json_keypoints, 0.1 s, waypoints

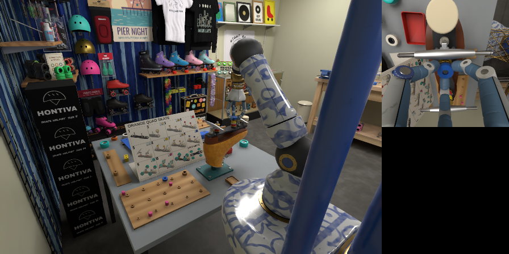R 522 -214 1055, 0 1 -100, -84 54 0, 23, tips 0 -19 147, 16 11 146, -18 9 147. Base. Camera -185 500 1424, 77 -49 -40, -53 -85 0
{"arm": {"points": [522.1, -214.4, 1174.5, 540.7, -225.3, 1054.5, 504.1, -201.8, 1054.6], "thumb": [0.0, -19.1, 146.7], "index": [16.3, 10.7, 146.2], "middle": [-18.5, 9.1, 146.8]}, "base": [0.0, 0.0, 0.000]}

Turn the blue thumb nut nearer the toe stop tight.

{"arm": {"points": [523.2, -213.6, 1178.1, 548.2, -216.5, 1058.0, 497.8, -209.0, 1058.1], "thumb": [0.0, -24.3, 146.9], "index": [19.7, 12.6, 146.4], "middle": [-22.0, 11.4, 146.7]}, "base": [-0.2, 0.4, -0.001]}
